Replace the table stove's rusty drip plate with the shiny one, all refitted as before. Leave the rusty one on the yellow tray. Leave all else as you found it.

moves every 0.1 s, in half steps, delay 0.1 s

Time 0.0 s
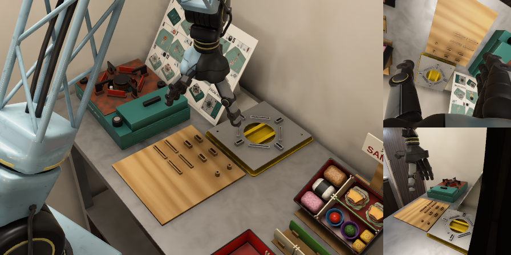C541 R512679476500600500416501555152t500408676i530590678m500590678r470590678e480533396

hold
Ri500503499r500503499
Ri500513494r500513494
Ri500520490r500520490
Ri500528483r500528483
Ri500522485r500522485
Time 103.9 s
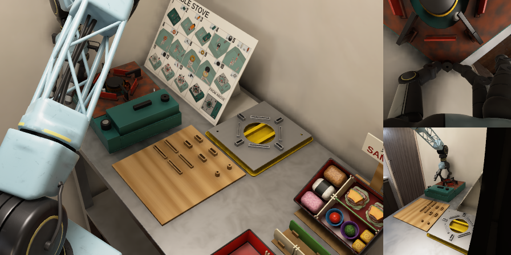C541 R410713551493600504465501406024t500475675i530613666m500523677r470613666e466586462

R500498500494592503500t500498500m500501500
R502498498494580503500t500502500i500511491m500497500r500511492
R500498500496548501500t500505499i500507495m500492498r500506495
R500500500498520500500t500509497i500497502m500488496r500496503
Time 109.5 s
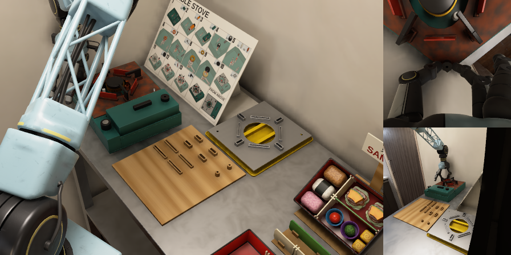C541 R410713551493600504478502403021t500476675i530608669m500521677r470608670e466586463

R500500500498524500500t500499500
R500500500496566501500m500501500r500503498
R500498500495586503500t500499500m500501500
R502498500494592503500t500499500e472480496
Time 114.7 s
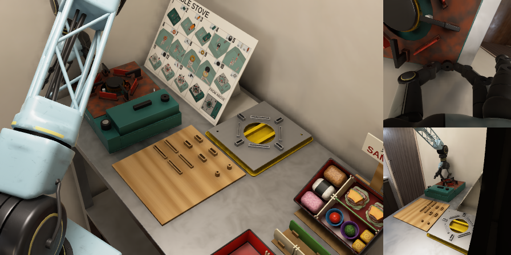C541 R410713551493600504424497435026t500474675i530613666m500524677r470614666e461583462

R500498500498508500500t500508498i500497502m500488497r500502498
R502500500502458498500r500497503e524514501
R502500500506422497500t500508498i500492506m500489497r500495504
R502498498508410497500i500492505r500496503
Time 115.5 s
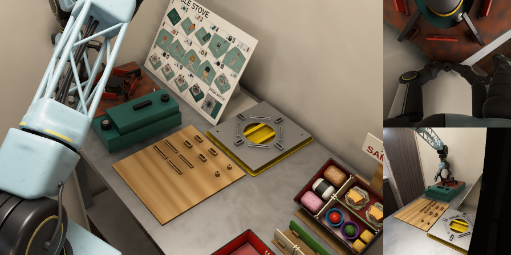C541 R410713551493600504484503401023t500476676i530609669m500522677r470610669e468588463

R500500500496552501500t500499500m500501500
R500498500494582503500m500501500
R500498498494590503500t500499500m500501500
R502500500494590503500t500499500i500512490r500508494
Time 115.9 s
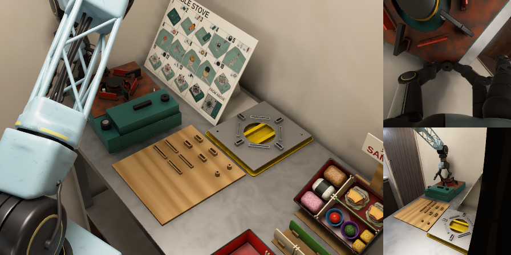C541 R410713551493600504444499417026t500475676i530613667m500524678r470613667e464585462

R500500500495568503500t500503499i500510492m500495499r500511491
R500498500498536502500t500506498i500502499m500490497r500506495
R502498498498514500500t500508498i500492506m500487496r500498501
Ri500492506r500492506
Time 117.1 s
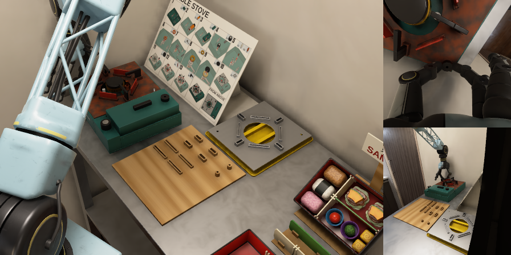C541 R410713551493600504449500414021t500477675i530599675m500521677r470601674e462584462

R500498500506438499500t500502499i500502499m500497499r500501499e528520502
R500500500502474498500t500499500i500503499m500501500r500504498
R500500500498524500500
R500500500495568503500t500499500i500502499m500501500r500502499
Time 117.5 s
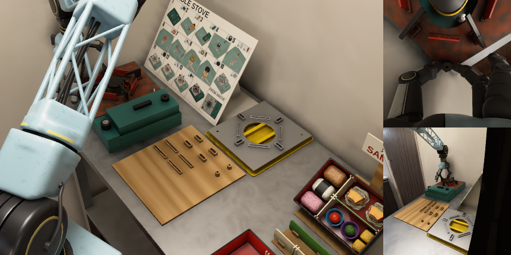C541 R410713551493600504476502403024t500475675i530601674m500523677r470602673e467587463

R500498500494588503500t500499500
R502498498494590503500t500498500m500501500
R500498500494582503500t500501500i500523484m500499500r500522484
R500500500496556501500t500504499i500520487m500493498r500519487
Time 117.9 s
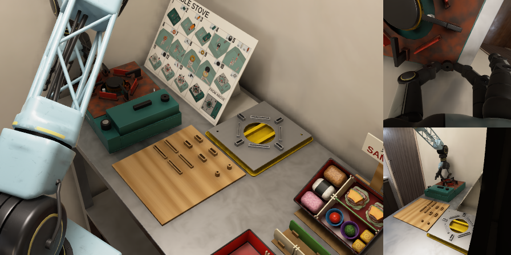C541 R410713551493600504427498432027t500474675i530602673m500524677r470603673e462583462

R500500500500518500500t500508498i500507495m500489497r500507495
R500500500502466498500t500508498i500495503m500488497r500493505
R502498500504426499500i500492506m500489497r500492506
R502500500506412497500t500508498i500492505r500492505
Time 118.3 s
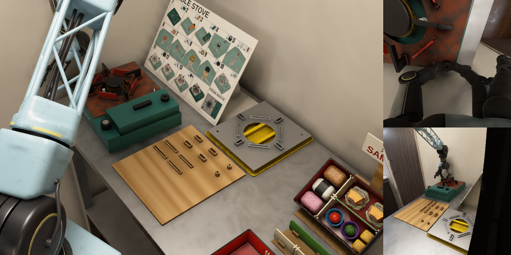C541 R410713551493600504428498431021t500477675i530614666m500521677r470614666e460582462

R500500498508410497500i500492505m500488496r500492505
R500498498506420497500t500504499i500497502m500493498r500497502
R502500500504450499500t500501500i500504498m500499500r500503498
R500500500500494500500t500500499i500506496m500501500r500506497
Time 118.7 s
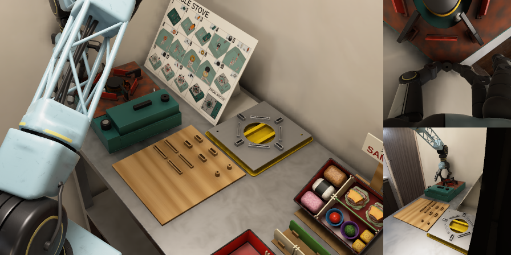C541 R410713551493600504484503401022t500476676i530609669m500521677r470608670e468588463

R500500500498544502500t500499499m500501500
R500500500495578503500m500501500e478482497
R500498498494590503500t500499500m500501500
R502500500492590503500t500498500m500501500
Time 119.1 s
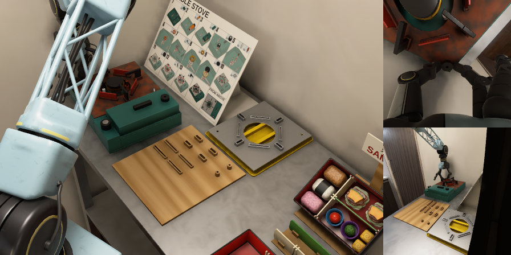C541 R410713551493600504447500415026t500474675i530612666m500524678r470613667e465586462

R500498500494572503500t500502500i500511491m500496499r500511490
R500500500498542502500t500505499i500506496m500491498r500508493
R500498500500496500500t500508498i500496503m500487496r500501499
R500498500505448497500i500492506r500492506
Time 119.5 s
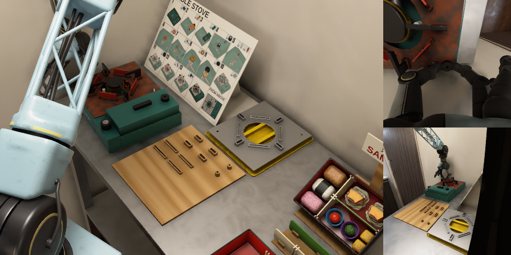C541 R410713551493600504416496445023t500476675i530620661m500522677r470620661e459582462

R502500500506418497500t500508498i500492506m500489496r500492506
R500498498506410497500t500507498i500492505m500488496r500492505
R500500500506410497500i500493504m500490497r500493504
R500498500506432497500t500503499i500499501m500495499r500499501
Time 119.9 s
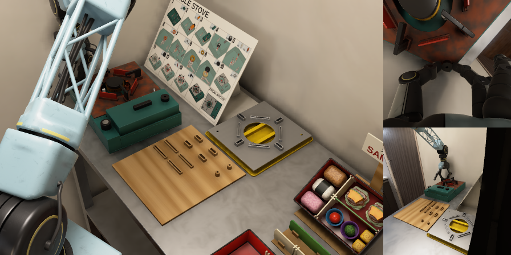C541 R410713551493600504462501408021t500476675i530608669m500521677r470610668e465586462

R502500500504466499500t500500499i500505497m500501500r500504497
R500500500500514502500t500499500r500505497
R500500500495560503500m500501500
R500498500494584503500t500499500m500501500
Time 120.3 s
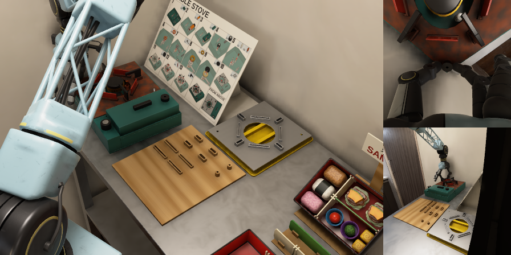C541 R410713551493600504471502404024t500475675i530611668m500523677r470612666e467588463

R500500500492590503500t500498500
R500500500494588503500t500499500i500513490r500511491
R500500498496562501500t500504499i500510492m500494498r500509493
R500498498498526500500t500507498i500501499m500489497r500500499
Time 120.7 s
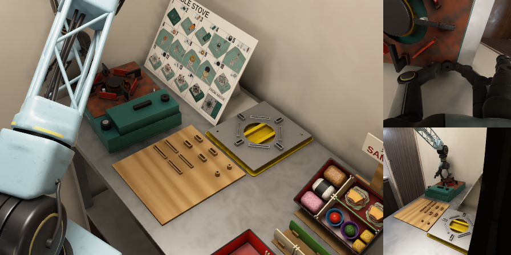C541 R410713552493600504419497441027t500474675i530618663m500524677r470618662e460582462

R502500500502476500500t500508498i500493506m500488497r500492506
R502500500504432499500i500492506
R502498500506412497500t500507498i500492506m500489497r500492505
R500500500507410495500t500507498i500492505r500492505e540528503
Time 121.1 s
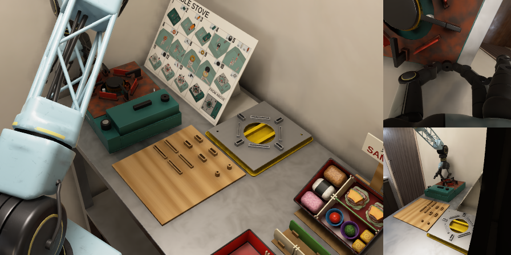C541 R410713551493600504438498422021t500476675i530613666m500521677r470613666e461583462

R500500500506418497500t500505499i500496503m500492498r500496503
R502500500504446499500t500502499i500502499m500498499r500503499
R500500500502482500500t500500499i500505497m500501500r500505497
R500500500498532502500t500499500r500504497
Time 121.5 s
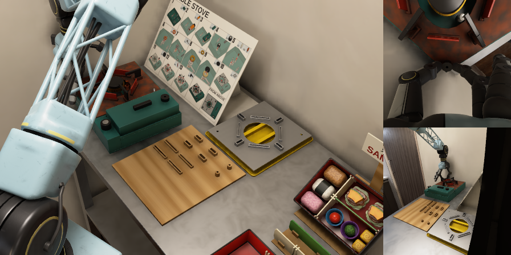C541 R410713551493600504483502401023t500476675i530611668m500522677r470611668e468589463

R500500500495572503500t500499500m500501500
R500498500494590503500t500499500m500501500
R500498498494592503500t500498500i500501499
R502500500494578501500t500501500i500511491m500498500r500511492
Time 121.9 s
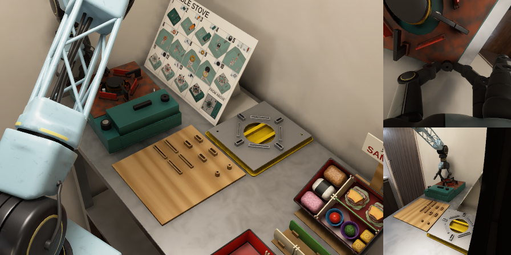C541 R410713551493600504429498429027t500474675i530613666m500524678r470613666e462583462

R500500500496548501500t500505499i500508493m500492498r500507495
R500500500498522502500t500508498i500501499m500488496r500496503
Ri500493506m500489496r500492506
Rt500507498i500493505m500488496r500492506
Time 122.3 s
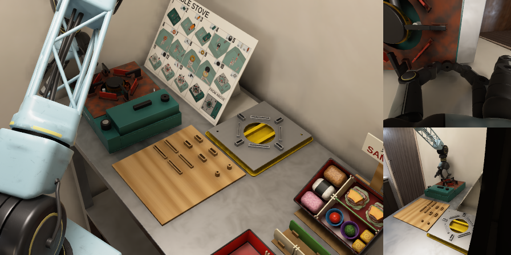C541 R410713551493600504415496448022t500476675i530616664m500521677r470616664e459582462

R500498500i500495503r500492505
Ri500496503r500492505
R500498500502486498500i500493504r500492505
R500498500504450499500r500492505
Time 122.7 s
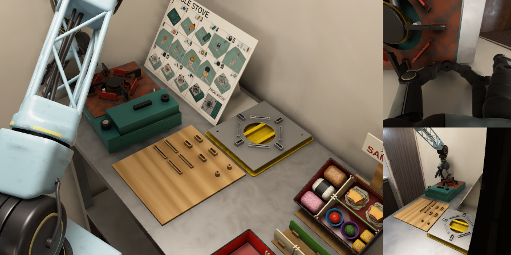C541 R410713551493600504416496446021t500477675i530610669m500521677r470607670e459582462

R502498498506422497500i500497502r500492504
R502498498506412497500i500495502
R500498500506410497500
R500498500506426497500t500504499i500498501m500495499r500501500
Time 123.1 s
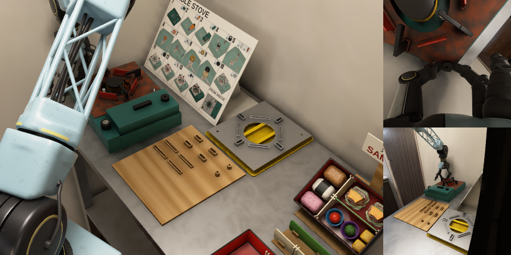C541 R410713551493600504458501409021t500476675i530602673m500521677r470598675e465585462

R502500500504458499500t500501500i500504498m500501500r500503499
R500498500500502500500t500499500
R500500500496552501500m500501500
R500500500494582503500t500499500
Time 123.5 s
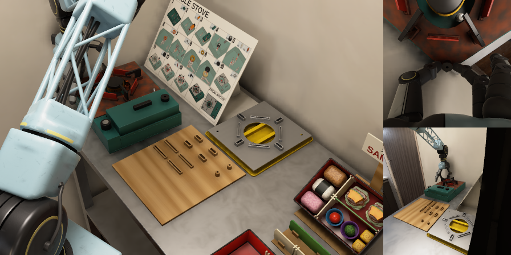C541 R410713551493600504475502403024t500475676i530604672m500523677r470601674e468588463

R498500500494590503500t500499500m500501500
R502500498494590503500i500512492r500513492
R500498498495568503500t500503499i500518487m500495499r500522484
R500498500498534502500t500506498i500510493m500490497r500514491
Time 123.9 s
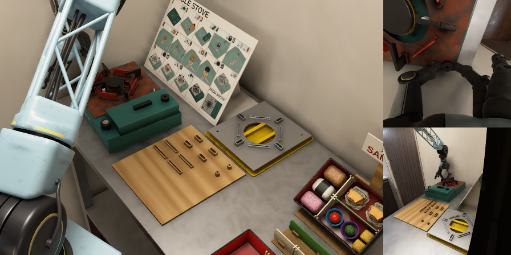C541 R410713551493600504421497439026t500475676i530610668m500524678r470607670e461583462

R502500500500486498500t500508497i500496502m500488496r500497501
R502500500505440497500r500492506
R502500500506416497500t500507498i500492505m500489497r500492506e540526503
R500498498506408497500i500492505r500492505
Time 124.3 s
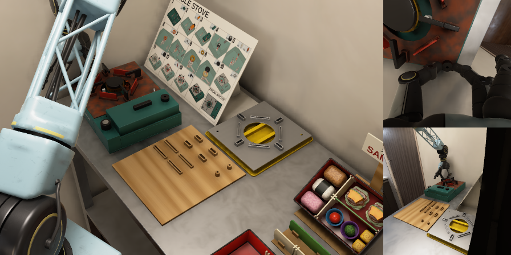C541 R410713551493600504435499424021t500477675i530611667m500521677r470611668e461583462

R500498500506412497500t500505499m500491498r500494504
R500500500504440499500t500502499i500501500m500497499r500499500
R500500500502474500500t500500499i500505497m500501500r500505497
R502500500500524500500
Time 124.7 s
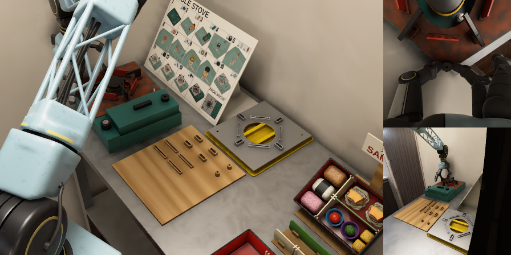C541 R410713551493600503484502401023t500476675i530609669m500522677r470607670e468589463

R500500500496568501500t500499500m500501500
R500498500494586503500t500499500r500501499
R500500500494590503500
R502500500494584503500i500513490r500514489
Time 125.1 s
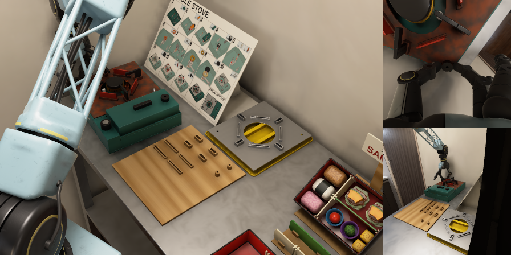C541 R410713552493600504432498427026t500474675i530611667m500524677r470610668e462584462

R500498500496556501500t500503500i500510493m500493499r500511492
R500498500498516500500t500506499i500500501m500489497r500500499
R500500498502466498500t500507498i500492506m500488496r500492506
R502500500506428499500t500507498i500492506m500488496r500492506
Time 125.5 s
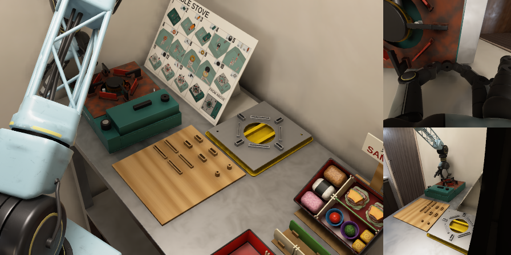C541 R410713551493600504423497437022t500476675i530616664m500521677r470615665e460583462

R502498500506410497500t500507498i500493505r500492505
R502500500506408497500i500492505r500492505
R500498500506424497500i500492505r500492505
R500496500504460499500i500494504r500492505
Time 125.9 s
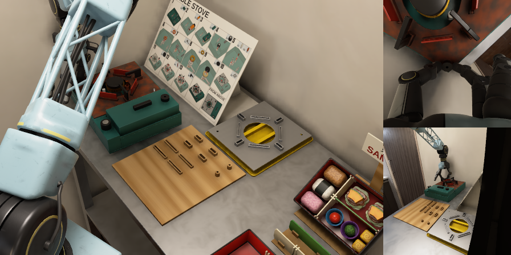C541 R410713551493600504470501405021t500477675i530608670m500521677r470607670e466587463

R500494500502488500500i500494503r500492505
hold
hold
R500498500500496500500t500506498i500498501m500490497r500499500
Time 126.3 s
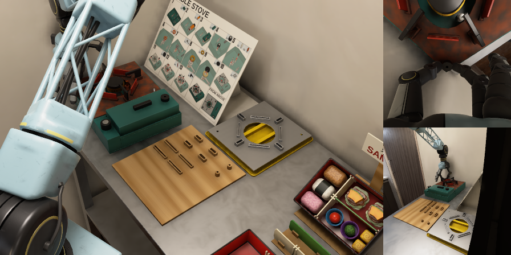C541 R410713551493600504481503402021t500476675i530600674m500521677r470598675e468588463

R500502500t500502499i500500501m500496499r500501499
R502502500498530502500t500499500i500501500m500501500e496496499
R502500500496570501500
R500500500494588503500t500499500
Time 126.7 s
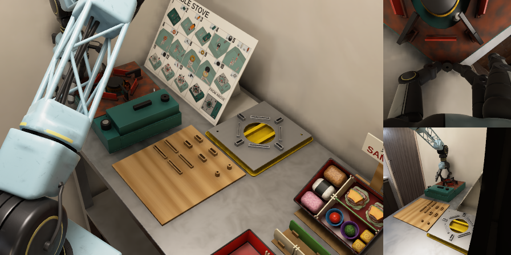C541 R410713551493600504467501406024t500476675i530601674m500523678r470599675e467588463

R498500498494590503500t500499500m500500499
R500500500494580503500t500501500i500523483m500498499r500525483
R500500498496552501500t500504499i500520486m500492498r500521486
R500500500498512500500t500507498i500507495m500488497r500508495
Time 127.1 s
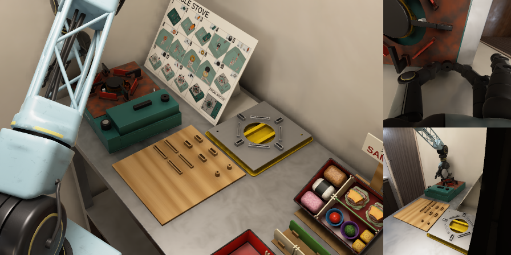C541 R410713551493600504417496445024t500475675i530616664m500522677r470617664e459582462

R500500500502462498500t500507498i500492505r500494504
R502500500506424497500t500508498i500492506m500489497r500492506
R502498500508410497500i500492505r500492505
R500500500506410497500i500492505r500492505
